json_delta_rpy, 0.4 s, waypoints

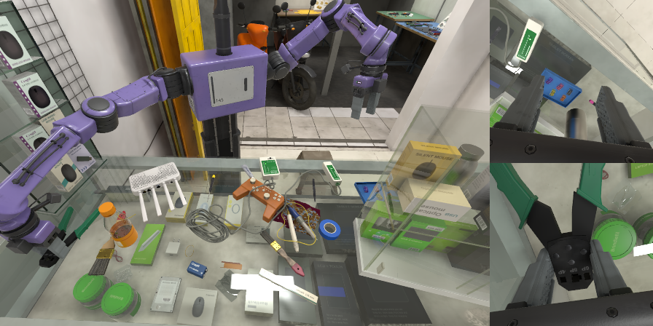R 500 -689 1013, -1 0 -100, 49 87 0, 42. L 530 321 1225, 18 1 -98, -4 100 0, 60. Base. Camera 989 -319 1608, -68 30 -67, 40 91 -1

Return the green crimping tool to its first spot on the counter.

{"right": {"position": {"x": 0.1, "y": -0.1, "z": -1.2}, "rotation": {"roll": 0.0, "pitch": 0.0, "yaw": -0.5}, "grip": 0.71}, "left": {"position": {"x": 0.1, "y": 0.0, "z": 0.0}}}
